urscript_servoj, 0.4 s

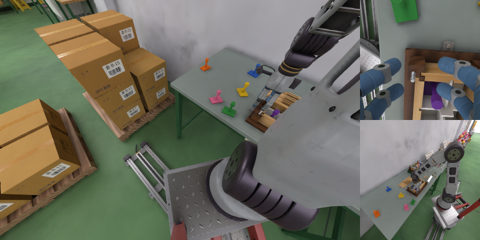R joints 42 10 132 -1 38 9, 568 -254 125, -1 0 -100, 63 -77 0, 44, tips 19 -30 146, 18 30 146, -18 29 146, -18 -30 147. Torso joints 381. Base. Camera 292 175 519, 54 -12 -83, -21 -98 0
servoj([0.7393, 0.1796, 2.3090, -0.0159, 0.6582, 0.1570])
rq_move(166)
set_thumb([0.019, -0.030, 0.146])
set_index([0.018, 0.030, 0.146])
set_middle([-0.018, 0.029, 0.146])
set_ring([-0.018, -0.030, 0.147])
set_torso([0.381])
set_base([0.000, 0.000, 0.0000])

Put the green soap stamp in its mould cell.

servoj([0.5456, 0.2186, 2.3158, 0.0020, 0.6074, -0.3575])
set_thumb([0.019, -0.031, 0.147])
set_index([0.018, 0.031, 0.147])
